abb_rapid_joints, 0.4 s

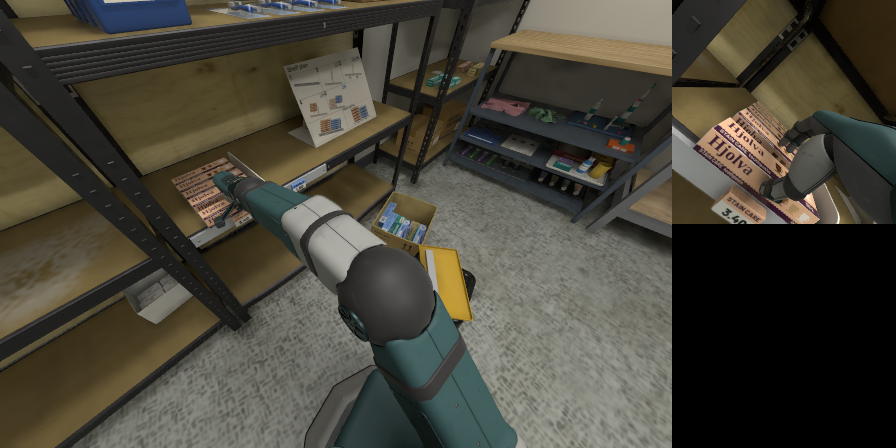R joints -77 39 72 4 -3, 230 766 680, 14 45 -88, 16 87 47, 58, tips 15 10 125, 21 83 126, 4 83 126. Torso joints 179. Base. Head 35 49. Camera 4 219 1129, 54 38 -75, 58 -81 0
MoveAbsJ [-76.5,39.0,71.8,4.3,-3.2], vmax, fine, tool0;
g_MoveTo 57.9;
Set_thumb [15.4,9.9,124.5];
Set_index [20.9,82.8,125.6];
Set_middle [4.0,82.8,125.9];
Set_torso [179.2];
Set_base [0.0,0.0,0.0];
Set_head [35.4,48.6];

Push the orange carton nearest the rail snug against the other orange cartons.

MoveAbsJ [-76.7,43.1,64.8,7.1,-3.1], vmax, fine, tool0;
g_MoveTo 56.1;
Set_thumb [15.4,11.9,124.5];
Set_index [20.9,83.7,125.6];
Set_middle [4.0,83.7,125.9];
Set_base [-0.2,0.0,0.0];
